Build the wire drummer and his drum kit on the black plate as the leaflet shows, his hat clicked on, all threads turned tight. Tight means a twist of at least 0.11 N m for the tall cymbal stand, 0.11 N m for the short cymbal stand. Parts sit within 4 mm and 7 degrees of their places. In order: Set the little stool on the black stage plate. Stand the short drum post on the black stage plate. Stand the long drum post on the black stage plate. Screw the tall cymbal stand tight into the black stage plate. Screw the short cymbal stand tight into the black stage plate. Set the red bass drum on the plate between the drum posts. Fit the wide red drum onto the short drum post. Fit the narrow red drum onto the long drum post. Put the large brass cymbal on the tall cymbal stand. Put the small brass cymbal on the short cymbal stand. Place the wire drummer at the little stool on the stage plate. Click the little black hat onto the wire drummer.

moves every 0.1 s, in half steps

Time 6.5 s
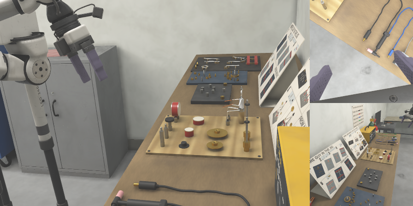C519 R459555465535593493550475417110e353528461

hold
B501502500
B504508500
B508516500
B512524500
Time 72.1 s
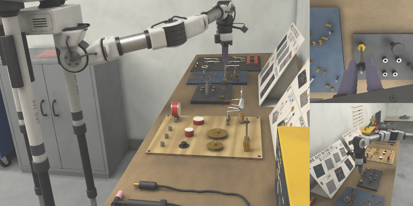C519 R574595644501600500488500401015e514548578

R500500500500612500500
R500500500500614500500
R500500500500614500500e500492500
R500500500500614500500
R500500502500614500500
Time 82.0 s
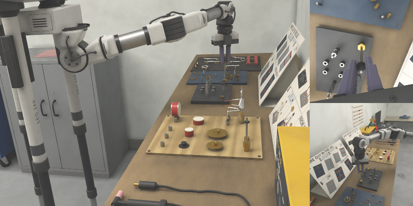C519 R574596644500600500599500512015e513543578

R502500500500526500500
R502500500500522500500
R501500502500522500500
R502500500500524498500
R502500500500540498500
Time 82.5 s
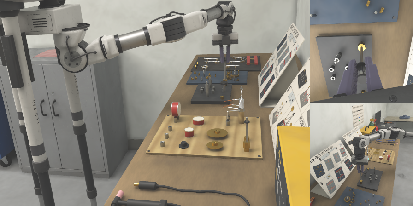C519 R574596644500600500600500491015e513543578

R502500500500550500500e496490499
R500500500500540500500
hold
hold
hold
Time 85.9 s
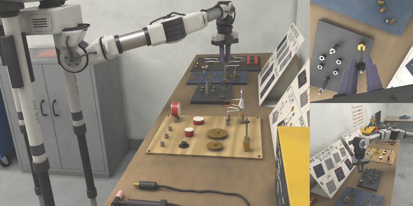C519 R574596644500600500595500530015e513544578

R500500500500522500500
R502500500500530500500
R502500500500530500500e498492501
R500500500500490500500
hold
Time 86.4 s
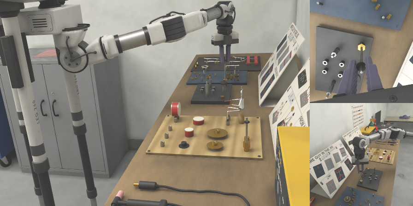C519 R574596644500600500598500522015e513543578

R500500500500484500500
hold
hold
R500500500500516500500
R500500500500534500500
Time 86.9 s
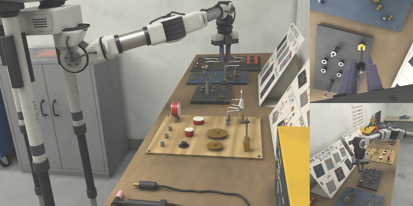C519 R574596644500600500599500517015e513543578

R500500500500546500500
R500500500500546500500
R500500500500546500500
R500500500500542500500
R500500500500528500500
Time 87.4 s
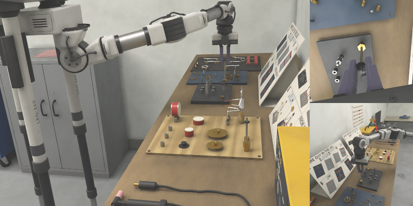C519 R574596644500600500598500480015e513544578

hold
hold
R500500500500502500500
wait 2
R500500500500500500515
hold
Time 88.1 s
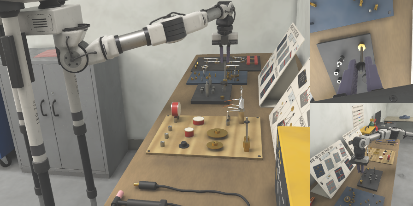C519 R574596644500600500597500478015e513544577

hold
hold
hold
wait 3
R500478500
R499454498500496500504
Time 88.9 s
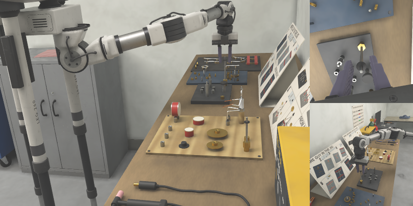C519 R574595644500600500597500477030e513543578

R498434481500476500500
R496436458500452500500e496462468
R497452429500430500500
R494474408500420500500
R492492397500416500500
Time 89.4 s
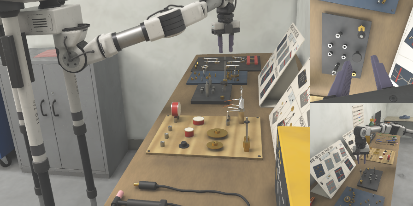C519 R573582632501600500598499521034e512537566

R491500395500414500500e489502396
R491504395500414500500e483500401
R491504395500414500500
R493506395500414502500
R493508395500414502500
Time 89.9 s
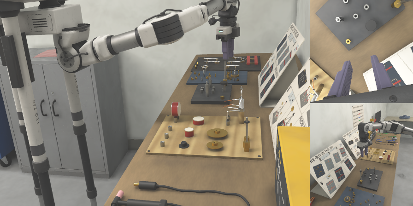C519 R570583606501600500558499582034e508538541

R491506395500414502500e470510421
R491506395500414500500e466508422
R491504395500414500500e464508427
R491506395500414500500e463514431
R493506395500414500500e464514438
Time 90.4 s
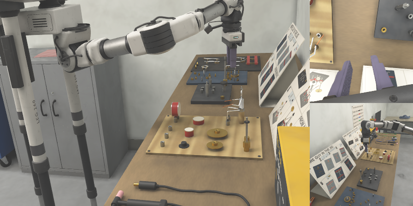C519 R568584579501600501487500599034e499541522

R493506395498414500500e463518441
R491506397498414500500e462514445
R491506397500412500500e458512446
R491506395500414500500e459512451
R491506395500414500500e460514455
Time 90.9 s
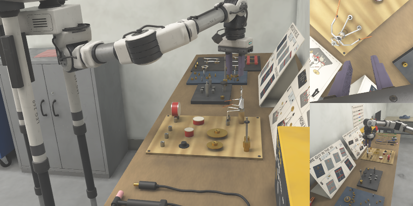C519 R566585553501600500423500564034e489545508

R491506397498414500500e461512459
R491506397498412500500e464508464
R491506395500414500500e463510466
R491506395500414500500e463510468
R491506395500414500500e467508473
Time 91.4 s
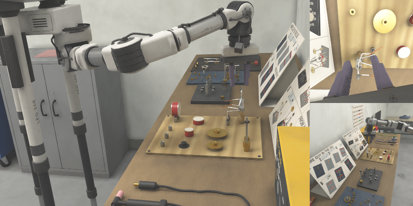C519 R563587526501600500400501494034e479548498

R491506397498412500500e472504479
R491508397500414500500e472504481
R492508397500414498500e476506482
R492512397500414498500e477506484
R493520403499416498500
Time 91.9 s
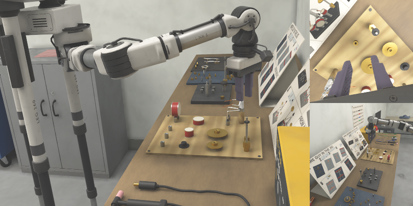C519 R561589500501600501431501428034e473549494

R493532428498432500500
R496536458498452500500
R498526483498476500500
hold
R502502500500498500500
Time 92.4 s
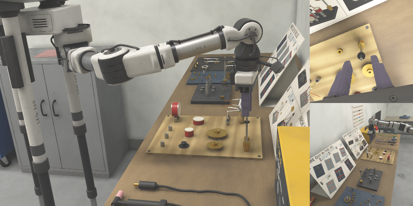C519 R560595490501600500461500408034e471553492

hold
hold
hold
R500522500
R500544500
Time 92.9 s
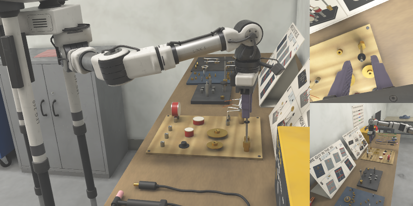C519 R560598490501600500462500408034e471554492

R500550500498502500500e495518495
R500536500
R500518500
hold
hold
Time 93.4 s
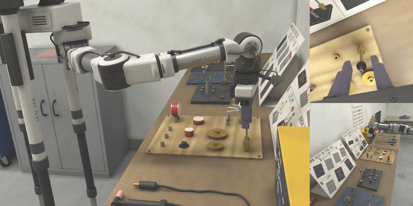C519 R560605490501600499461499408034e470557491

R500498500500500500466
hold
hold
hold
hold
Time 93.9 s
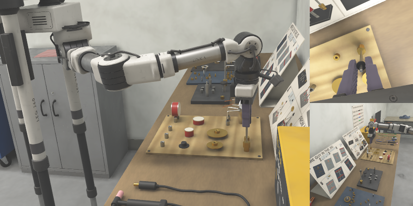C519 R560604490501600499461499408015e470557491

hold
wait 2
R500482500
R500460500
R500430502
R500410508500502500500
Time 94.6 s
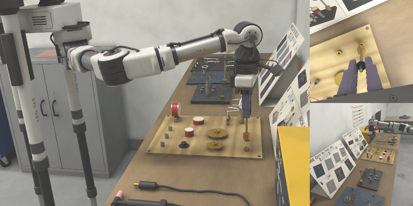C519 R560595490501600499461499408015e470554492

R500396525500504500500
R501398546502504500500e508428518
R501418572500504500500e508434518
R502440593500504500500e507440520
R502464610500504500500e510454519
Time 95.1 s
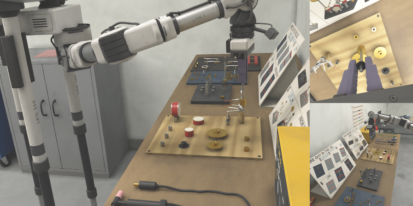C519 R560574506501600499457500410015e473539496

R501484612502504500500e514470518
R500496615502504500500e520488517
R502500618502504500500e526494521
R500502617500506500500e531492526
R502500618e535492531
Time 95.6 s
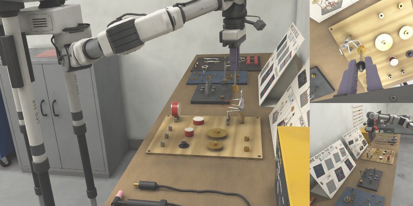C519 R560574536501600499453500412015e478534501

R502498616500504500500e538492536
R502498616500504500500e540494539
R500500615500504500500e543492544
R500500617502504500500e544492548
R502500618502504500500e544492554
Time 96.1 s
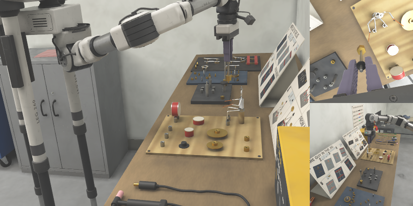C519 R561574565501600500450500413015e488532511

R502500616500504500500e545494559
R502504616500504500500e544496562
R501514614500504500500e544500564
R501536605500504500500e541512560
R502556593500504500500e537520552
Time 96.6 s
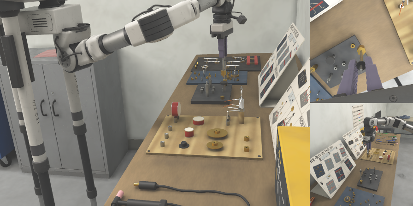C519 R562578593501600499447500415015e500532527

R501582570502506500500e529534534
R501594546
R501586521500504498500
R500566508
R500534502
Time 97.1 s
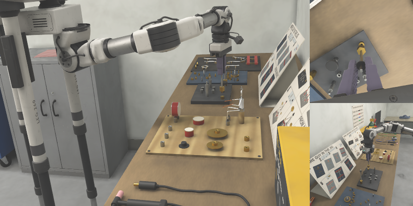C519 R562598601501600500445500417015e505542531

hold
R500500498
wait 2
R500502500
R502506499
R503508497501502502500
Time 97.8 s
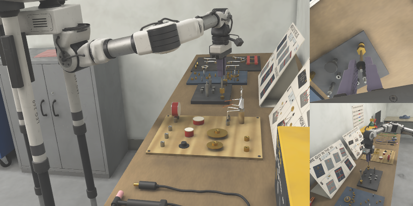C519 R562599601501600500445500417015e505543531

R502508499
R500508500
R500508500
R500508500
R500508500e500498500
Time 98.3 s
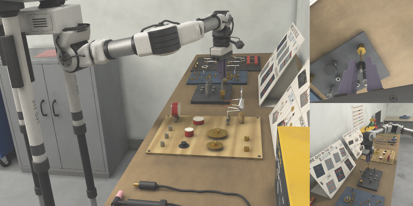C519 R562601601500600500444500417015e505544531

R500506500e498492500
Re498494500
hold
R500500500
hold
hold
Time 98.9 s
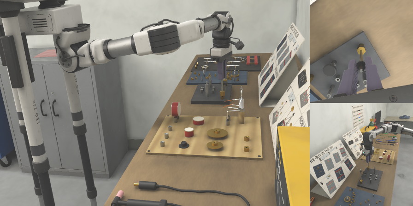C519 R562601601500600500444500417015e505543531

hold
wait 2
R500500500498544500500
R500502500498588500500e500490502
R500502500498614500500
R500502500500616500500e499484504
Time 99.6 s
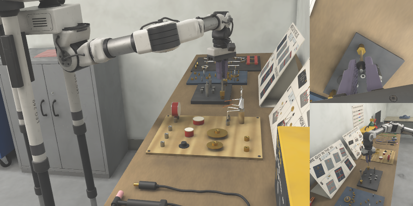C519 R562602601501600500408501462015e505542531

R500502500500616500500
R500502500500614500500e497482503
R500502500500614502500
R500502500500616502500e499482506
R500502500500616500500
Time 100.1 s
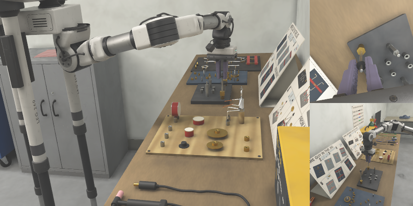C519 R562602601500600500418500557015e504538532

R500502500500616500500e497478505
R500502500500616500500
R500502502500616502500e496478507
R500502502500616502500
R500502502500616502500e496478507
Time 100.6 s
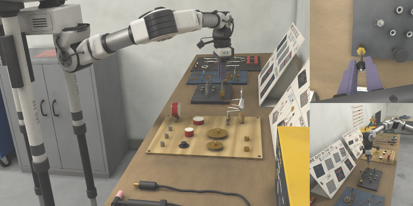C519 R562602601500600500504500600015e503533533

R500502502500614500500
R500502502498614500500e500496502
R500502502500616500500
R500502502500616500500
R500502502500616500500e500504498
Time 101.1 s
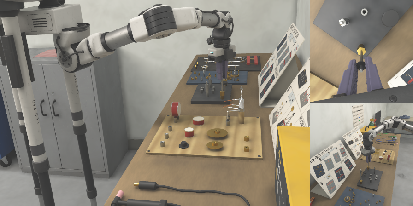C519 R562602601500600500586500550015e503531534

R500502502500616500500
R500502502502616500500
R500502502502608500500
R500502502500570500500
R500500502500530500500
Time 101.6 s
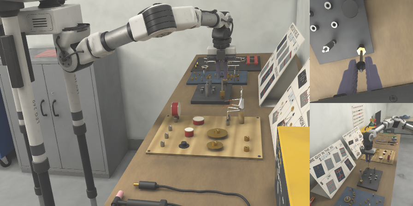C519 R562602601501600500596499472015e502530534

hold
hold
R501502502500498500510
Re501496504
hold
hold
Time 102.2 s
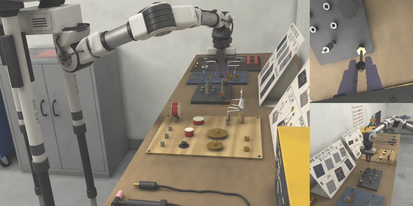C519 R562602601501600500596499471015e502529534

hold
hold
R500498500500492500500
R500498500500454500500
R500500500502412500500e504520493
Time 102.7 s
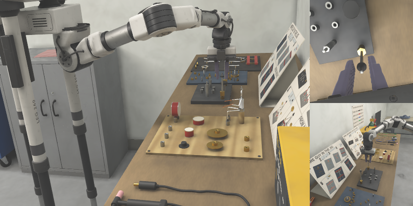C519 R562602601501600500598500482025e503530534

R500502498502388500500
R500500498500382500500e503520495
R500500500500382500500
R500498500500382500500e505520497
R500500500500382500500
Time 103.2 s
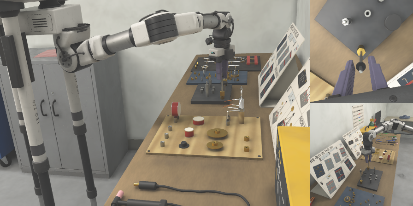C519 R562602601500600501568500573025e504536533

R500500500500382498500e503516497
R498502500500382500500
R498500500500382500500e501512496
R500500500500382500500
R502500500500382500500e502514499
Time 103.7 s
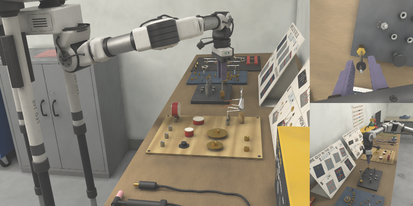C519 R562602601500600500473500596025e505540532

R500502500500382500500
R500500500500380500500e500510498
R500502500500380500500
R500500500500382500500e500510498
R500500500502382500500
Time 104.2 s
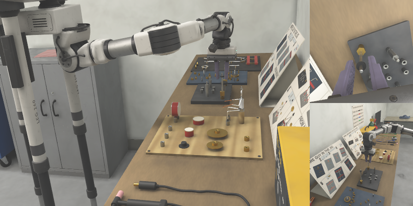C519 R562602601500600500404500526025e505544531

R500500498500382500500e500508498
R500500500500382500500
R500500500500382498500e500508498
R500500500502382500500
R500500500500382500500e500510498
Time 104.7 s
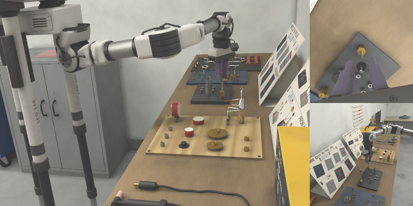C519 R562602601500600500427500431025e505547531

R500500500500382500500e502508500
R500500500500382498500e500506498
R500500500502382500500
R500500500502388500500e500504500
R500502500500426500500
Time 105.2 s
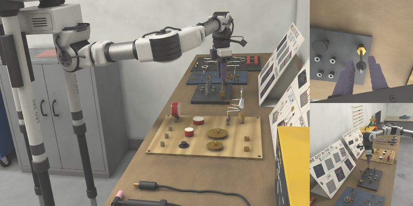C519 R562602601500600501520501402025e506550531

hold
hold
R500500500500500500475
hold
hold
hold
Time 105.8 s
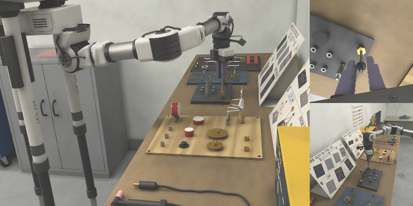C519 R562602601500600500533500406015e506549531

hold
hold
R500500500500508500500
R500500500500546500500
R500500500500588500500e500496500
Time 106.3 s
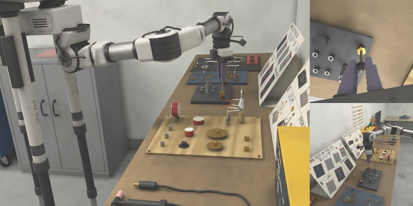C519 R562602601500600500514500401015e506549531

R500500500500614500500
R500500500500618500500e498486500
R500500500500620500500
R500500500498620500500
R500500500498620501500e500492502
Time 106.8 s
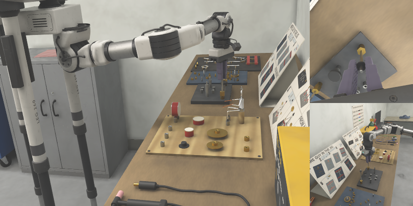C519 R562602601501600500422501437015e505547531

R500500500500618502500e499482504
R500500500500618500500
R500500500500620500500
R500500500500620502500e500490502
R500500500500620502500
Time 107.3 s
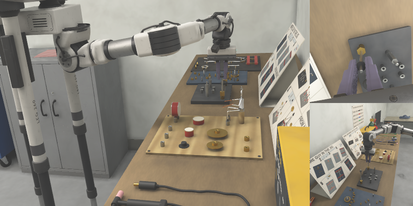C519 R562602601500600500406500535015e505545531

R500500500500618502500e499482504
R500500500500618502500
R500500500500618502500e497482503
R500500500500620500500
R500500500498620500500e497482503
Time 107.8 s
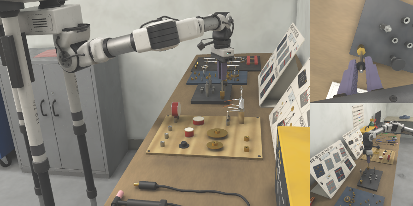C519 R562602601500600501482499598015e505541532

R500500500498620501500
R500500500500618502500e497480503
R500500502500618500500
R500500502500620500500e497476505
R500500502498620500500
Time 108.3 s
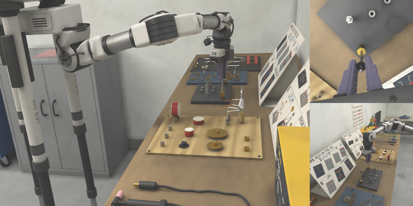C519 R562602601500600501575500566015e504536532

R500500502500620500500e496476507
R500500502500618500500
R500500502500618500500e496478507
R500500502500612502500
R500500502500574500500e498482508
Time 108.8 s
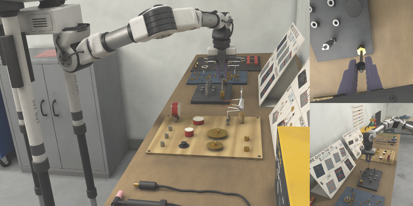C519 R562602601500600501596500473015e503531534

R500500502500530500500
hold
hold
R500500502500500500510
hold
hold
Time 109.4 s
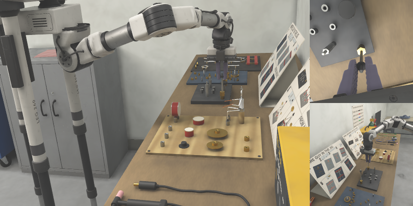C519 R562602601500600501594500467021e503530534

hold
hold
hold
R500500498500474500500
R500500498500430500500e503516495
R500500498500396500500
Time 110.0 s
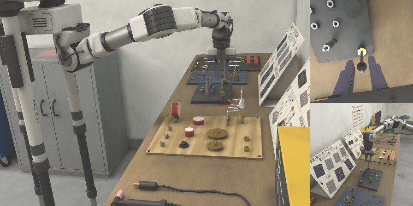C519 R562602601500600501599500487025e503531534

R500500500500384500500e504524493
R500500500500382500500e503520495
R500500500500380500500
R500500500500380500500e505520497
R500502500502382500500
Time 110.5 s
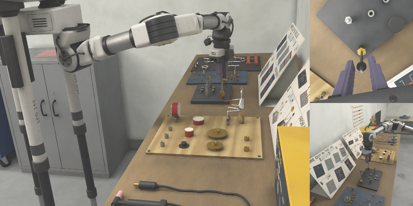C519 R562602601500600500562500578025e504537532

R500500500500382500500e503518497
R500500500500382500500e502514499
R500500500500380500500
R500502500500380500500e502516499
R500502500500382500500
